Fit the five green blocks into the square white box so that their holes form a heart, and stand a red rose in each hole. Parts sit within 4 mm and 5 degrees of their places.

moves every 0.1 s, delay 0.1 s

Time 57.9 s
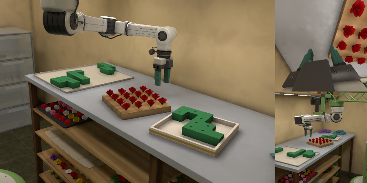C519 R532602577501600500432500426058e463541618

R463499540500501501500e453495516
R462500538500502500500e449496514
R461500537500502500500
R459500536
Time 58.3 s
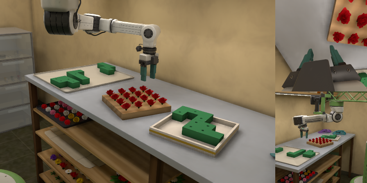C519 R515602593501600500431500428058e442539625

R457499535500501501500
R456499533500502500500
R456500531500502500500e447510495
R454500529e446509492
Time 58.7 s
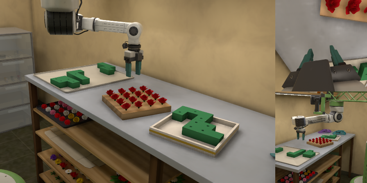C519 R493602609501600500429500430058e412540625

R453500527500501500500e448503489
R452499526501502501500e449496488
R451500524e450499484
R450500521500502500500e450504479
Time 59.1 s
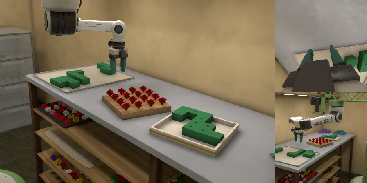C519 R472602620500600500427500431058e390541619

R449499519
R449500517500501500500
R448500515500502501500
R447500513
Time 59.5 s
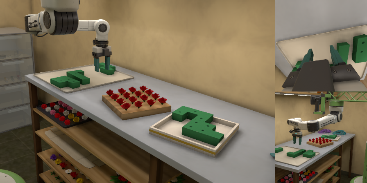C519 R450602627501600500426500433058e369541607

R446500511500501500500
R446501508500501500500e463503464
R450504506500502500500
R465510503
